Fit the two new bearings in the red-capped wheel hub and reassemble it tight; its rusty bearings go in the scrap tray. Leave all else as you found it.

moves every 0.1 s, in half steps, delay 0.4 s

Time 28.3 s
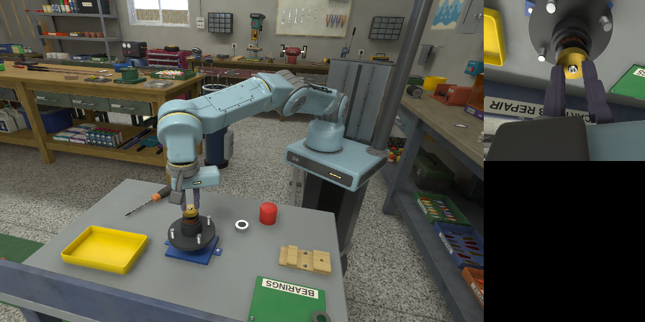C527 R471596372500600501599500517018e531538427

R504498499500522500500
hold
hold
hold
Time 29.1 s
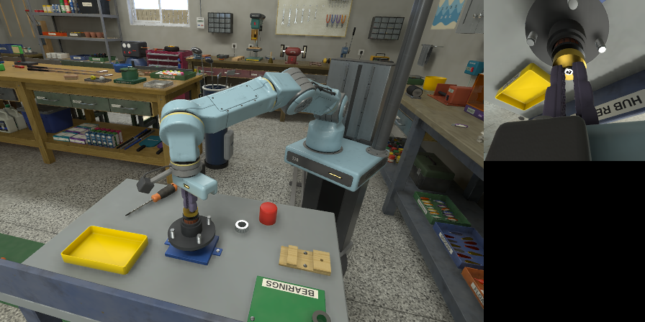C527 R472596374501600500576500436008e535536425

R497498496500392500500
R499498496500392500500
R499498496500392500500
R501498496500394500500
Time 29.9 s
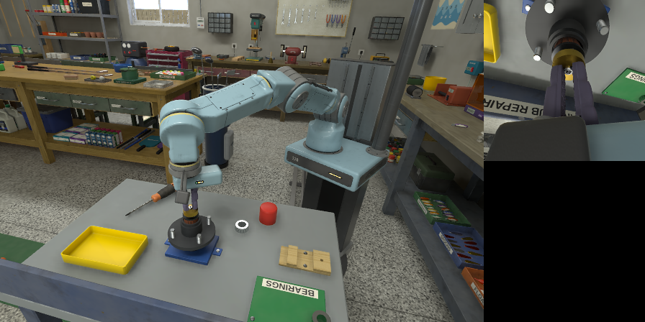C527 R472596372500600500591500542008e532536427

R504498499500394502500
R504498499500392502500
R502498502502392502500
R502498502502394502500
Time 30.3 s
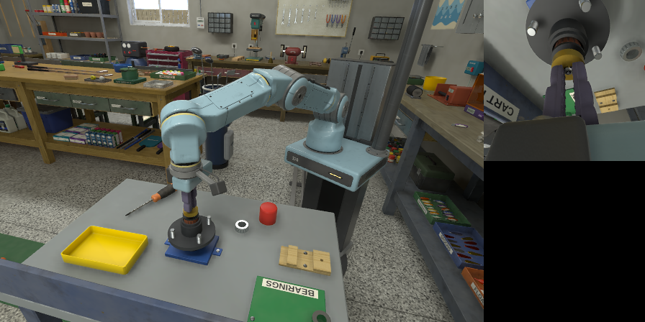C527 R473596372500600500531500595008e530534429

R503498504500394502500
R503498504500394500500
R501498504500394500500
R501500504500396500500
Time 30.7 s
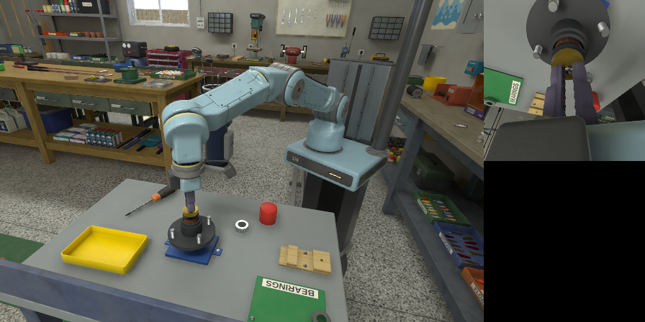C527 R474596372500600500452500588008e529532431

R501500504500396502500
R499500504500398502500
R499500504500398500500
R497500505500398500500
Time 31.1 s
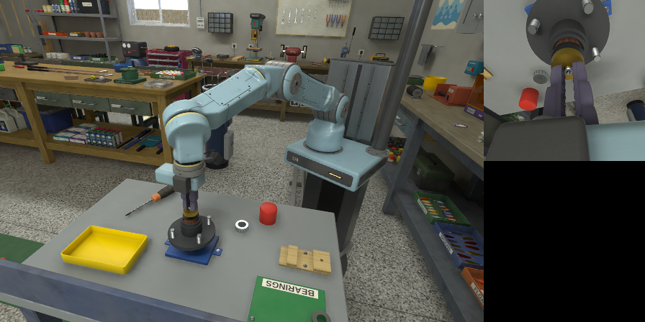C527 R474596373500600500403500526008e527531433

R496500503500398502500
R496500503500400502500
R496500503500400500500
R496500503502408500500
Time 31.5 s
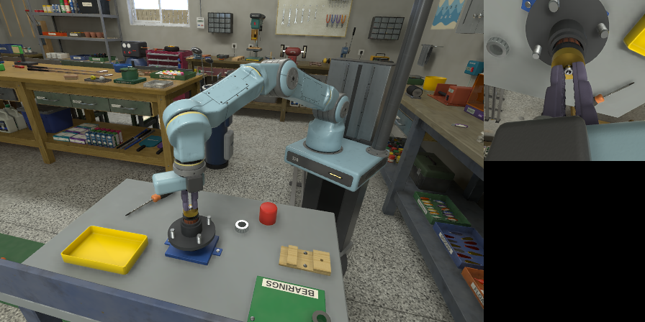C527 R474596373500600500413500450008e525530436

R498500500500444500500
R498500500500482500500
hold
hold
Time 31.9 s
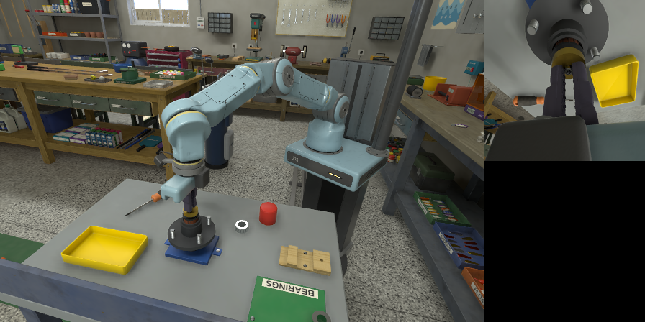C527 R473596374500600500473500404008e523530438

R501500504500500500510
R501500506500506500508
R503500506500542500500
R506500501500580500500
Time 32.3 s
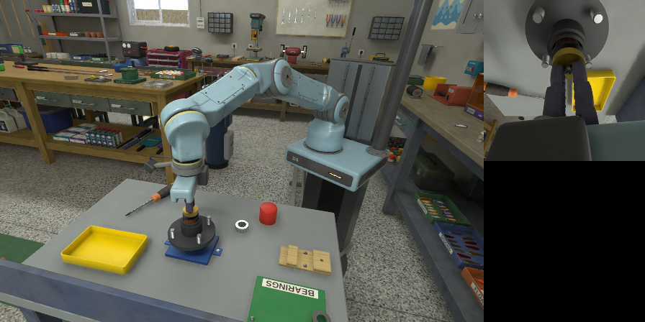C527 R473596374500600500498500400008e522531438

R508500497500596500500
R506498497500600500500
R505500495500602500500
R505500493498602498500
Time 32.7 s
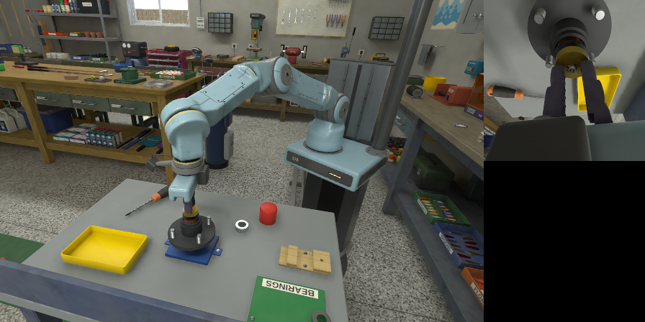C527 R473596375500600500484500401017e523529439

R503500493498602498500
R501498494500604500500
R503500491500606500500
R501500492500606500500
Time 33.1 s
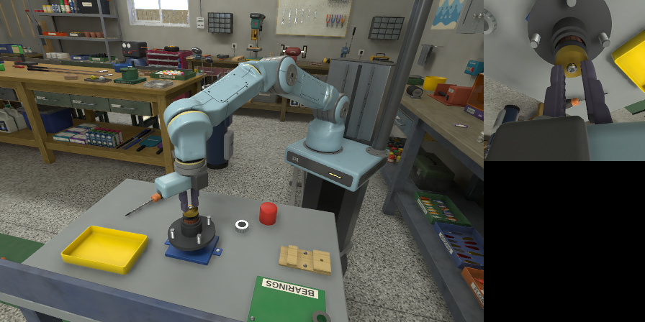C527 R474596374500600500421500439017e525528437

R497500492500606498500
R495502493500606498500
R495502495500606500500
R493498497500606500500
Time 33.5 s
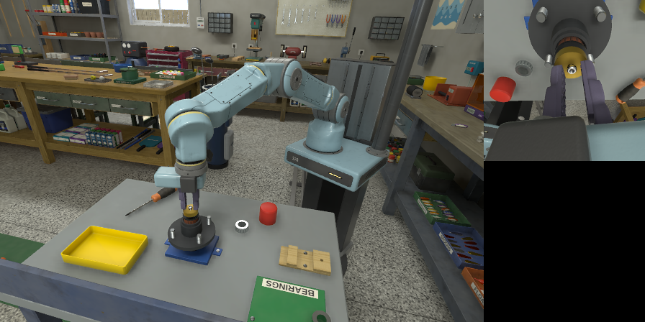C527 R475596373500600500401500514017e528529434

R493500497500608498500
R492502499500606498500
R492500501500606500500
R492500503500608500500
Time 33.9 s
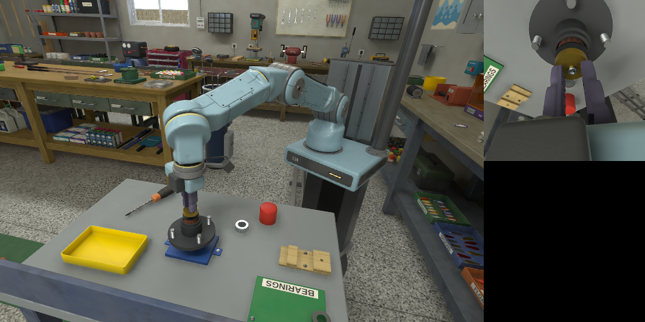C527 R474596371500600500442500581017e530532430

R492502503500606500500
R492500503498606500500
R497498505498604500500
R497500507500604498500
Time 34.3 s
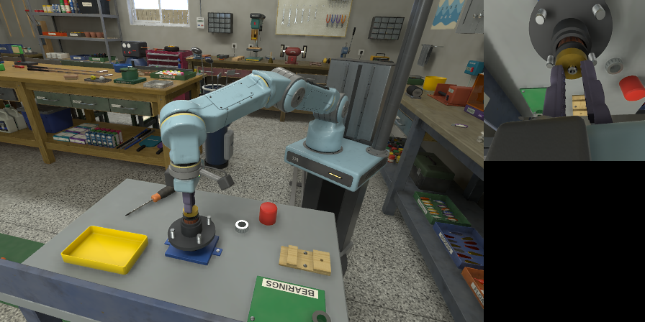C527 R472596371500600500520500598017e530536429

R497502507500602498500
R499502508498602500500
R503498508498602500500
R505498505500602498500
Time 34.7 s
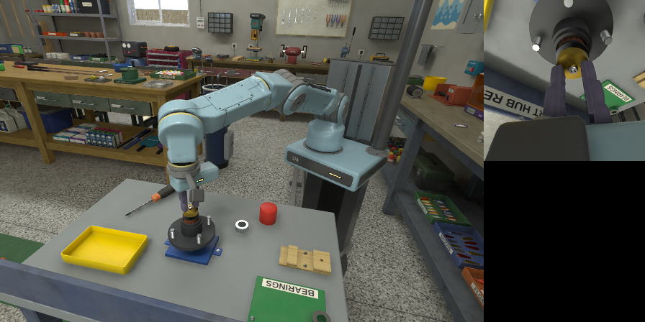C527 R471596372500600500585500553017e531537427

R504500501500598498483
R506502499500562500500
hold
R500500500500504500500
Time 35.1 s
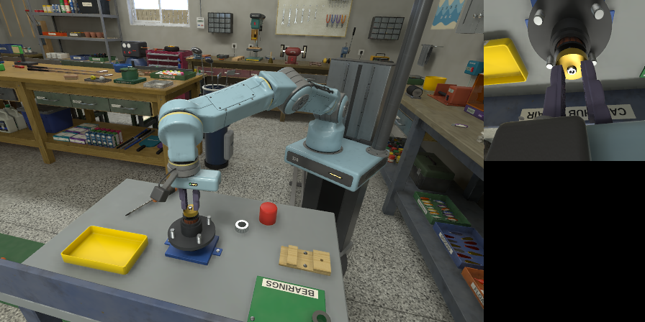C527 R471596373500600500598500478017e533536426

hold
hold
R500500500500494500500
R500500500500458500500
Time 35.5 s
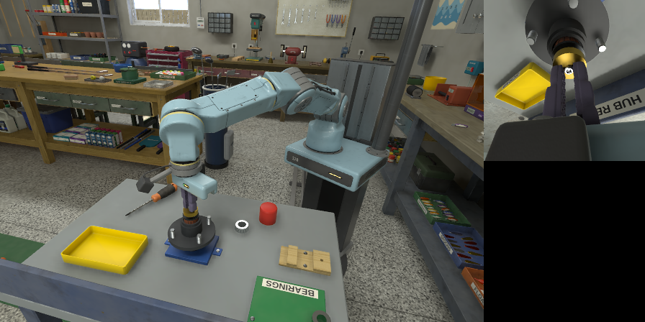C527 R472596374500600500577500436009e535536425

R498500498500416500500
R498500498500396500500
R500500498500392500500
R500498498500394502500
